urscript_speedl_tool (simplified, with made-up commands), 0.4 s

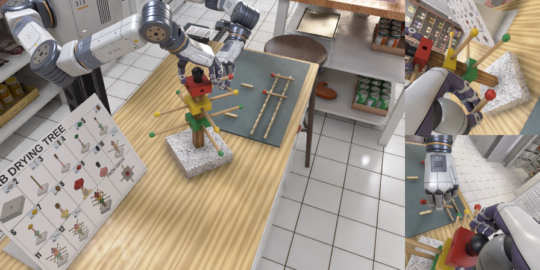R -10 580 811, -3 99 10, 96 0 28, 65, tips 15 7 124, 21 88 126, 4 87 126, -12 88 122, -27 83 111. L 76 697 933, 13 93 -35, 72 15 67, 4, tips 15 -38 124, 23 -56 125, 7 -57 125, -10 -42 56, -22 -42 51. Base. Camera 882, 0 70 71, 100 -1 0

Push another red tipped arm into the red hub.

right: speedl(in_tool([0.001, -0.001, 0.008, 0.00, 0.06, -0.03]), a=5)
right: rq_move(107)
right: set_thumb([0.001, 0.001, 0.000])
right: set_index([0.000, -0.015, 0.000])
right: set_middle([0.000, -0.020, 0.000])
right: set_ring([0.000, -0.002, 0.000])
right: set_little([0.000, 0.009, 0.000])
left: speedl(in_tool([0.036, -0.186, -0.133, 0.34, 0.00, 0.40]), a=5)
left: rq_move(255)
left: set_thumb([0.000, 0.005, 0.000])
left: set_index([0.002, -0.003, 0.000])
left: set_middle([0.000, 0.000, 0.000])
left: set_ring([0.000, 0.000, 0.000])
left: set_little([0.000, 0.000, 0.000])
set_base([0.000, 0.000, 0.000])
